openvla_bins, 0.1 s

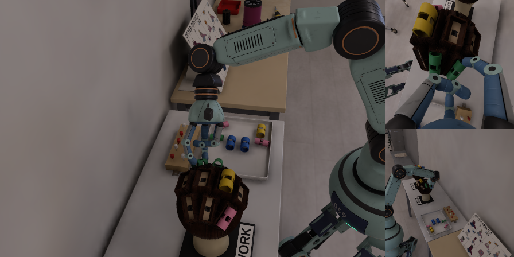R 33 77 886, 0 100 5, -88 -3 48, 51, tips 0 29 102, 31 18 146, -31 17 147. Base. Camera 867, -5 -75 -65

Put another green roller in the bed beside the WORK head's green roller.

128 128 128 128 128 128 97 128 128 128 135 130 129 122 130 129 128 128 128
